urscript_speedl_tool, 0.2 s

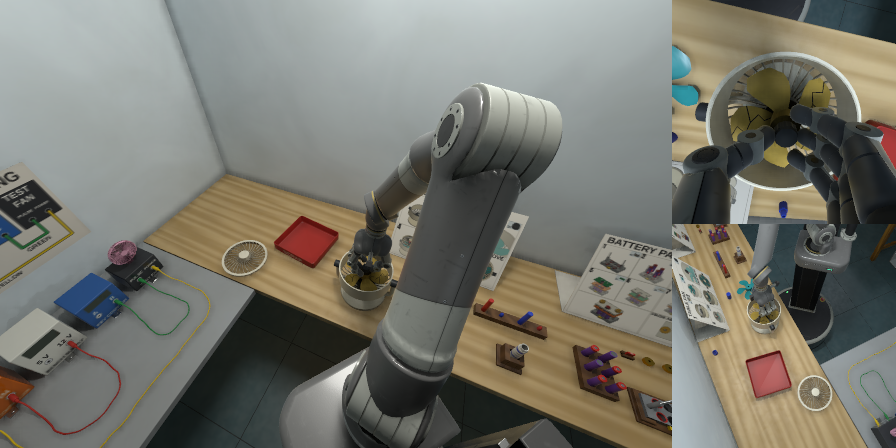R 105 733 513, -5 100 1, -96 -5 28, 25, tips 0 -22 175, 30 15 176, 0 26 179, -30 16 177. Base. Head -27 46. Camera 891, 0 72 70, 100 0 0

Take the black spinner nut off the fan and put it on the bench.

speedl(in_tool([-0.006, 0.001, 0.001, 0.00, 0.11, -2.07]), a=5)
rq_move(238)
set_thumb([0.000, 0.000, 0.000])
set_index([0.000, 0.000, 0.000])
set_middle([0.000, -0.005, -0.001])
set_ring([0.000, 0.000, 0.000])
set_base([0.000, 0.000, 0.00])
set_head([0.00, 0.00])
